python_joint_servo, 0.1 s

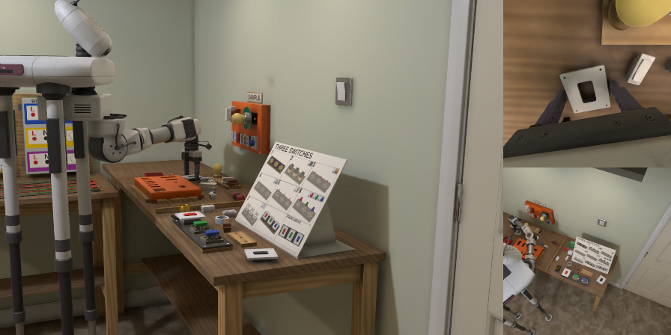R joints -42 96 -102 53 -78 84 60, 497 626 872, 0 0 -100, 54 -84 0, 81. Torso joints 613. Base. Camera 612 -1899 1348, 6 98 -17, 100 -6 1
arm.servo_j([-0.732, 1.676, -1.778, 0.918, -1.360, 1.471, 1.054])
arm.gripper.move(0.081)
torso.move(0.613)
base.move(0.000, 0.000, 0.000)

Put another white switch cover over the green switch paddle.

arm.servo_j([-0.732, 1.672, -1.779, 0.918, -1.362, 1.467, 1.054])
